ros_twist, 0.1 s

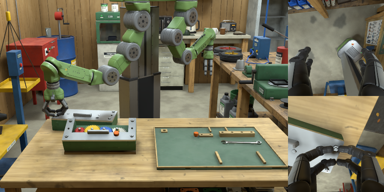R -3 -665 930, -11 6 -99, -49 -87 1, 9, tips 19 -12 130, 18 13 131, -18 8 129, -18 -7 130. L 69 467 979, 0 0 -100, 66 -76 0, 126, tips 18 74 147, 18 -74 147, -18 -74 147, -18 74 147. Base. Camera 1361 -1325 1498, -70 64 -31, 68 74 0

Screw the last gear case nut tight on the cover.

right_twist: {linear: {x: 0.032, y: 0.032, z: 0.001}, angular: {x: 0.04, y: -0.06, z: -2.15}}
right_gripper: {position: 0.000}
right_thumb: {thumb_x: 0.000, thumb_y: 0.000, thumb_z: 0.000}
right_index: {index_x: 0.000, index_y: 0.000, index_z: 0.000}
right_middle: {middle_x: 0.000, middle_y: 0.000, middle_z: 0.000}
right_ring: {ring_x: 0.000, ring_y: 0.000, ring_z: 0.000}
left_twist: {linear: {x: 0.000, y: 0.000, z: 0.000}, angular: {x: 0.00, y: 0.00, z: 0.00}}
left_gripper: {position: 0.126}
left_thumb: {thumb_x: 0.000, thumb_y: 0.000, thumb_z: 0.000}
left_index: {index_x: 0.000, index_y: 0.000, index_z: 0.000}
left_middle: {middle_x: 0.000, middle_y: 0.000, middle_z: 0.000}
left_ring: {ring_x: 0.000, ring_y: 0.000, ring_z: 0.000}
cmd_vel: {linear: {x: 0.000, y: 0.000}, angular: {z: 0.00}}
